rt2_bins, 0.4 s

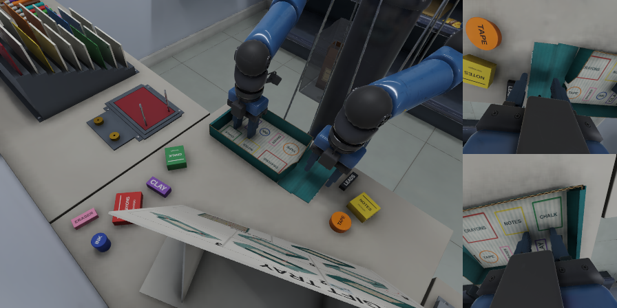R 367 -144 814, 0 0 -100, -7 -100 0, 40. L 383 93 836, 1 -8 -100, -7 -99 8, 50. Base. Camera 818 134 1384, -50 -35 -79, -62 79 4

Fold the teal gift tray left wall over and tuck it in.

0 128 128 128 128 128 128 147 127 128 118 130 130 130 120 128 128 128
